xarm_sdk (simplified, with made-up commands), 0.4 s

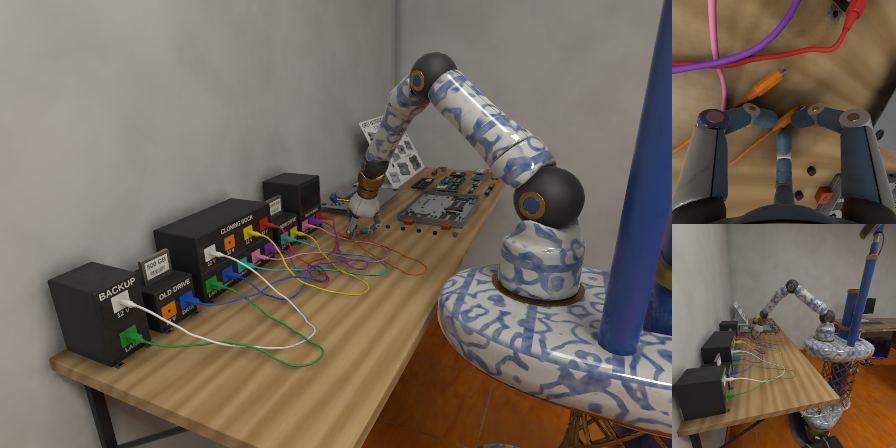R 572 -313 8, 34 -24 -91, -11 -97 21, 18, tips 0 -17 133, 15 8 132, -15 9 133. Base. Camera 42 841 494, 43 -83 -34, -89 -45 -4
arm.set_servo_cartesian([572.0, -313.2, 7.6, 166.8, -20.8, -1.7])
arm.set_gripper_position(109)
arm.move_thumb(0.0, -17.1, 133.0)
arm.move_index(14.8, 8.3, 132.4)
arm.move_middle(-14.9, 8.8, 132.7)
base.move(0.0, 0.0, 0.0)

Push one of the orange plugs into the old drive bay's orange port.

arm.set_servo_cartesian([571.5, -314.6, 3.9, 166.8, -20.8, -1.7])
arm.set_gripper_position(91)
arm.move_thumb(0.0, -13.8, 132.8)
arm.move_index(12.8, 7.3, 132.4)
arm.move_middle(-12.9, 6.8, 132.7)
base.move(0.1, 0.1, 0.0)
